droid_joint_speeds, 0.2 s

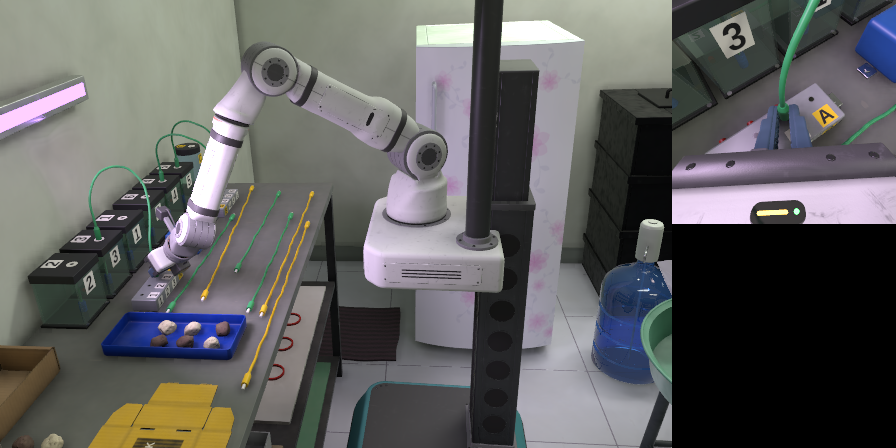R joints -30 51 104 -97 41 146, 663 184 851, 67 -37 -64, -48 -88 0, 11. Torso joints 518. Base. Camera 7 1367 1518, 17 -90 -41, -99 -16 -5

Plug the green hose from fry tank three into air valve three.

[0.00, 0.04, -0.02, -0.02, 0.00, 0.03, 1.00, -0.002, 0.000, 0.000, 0.00]
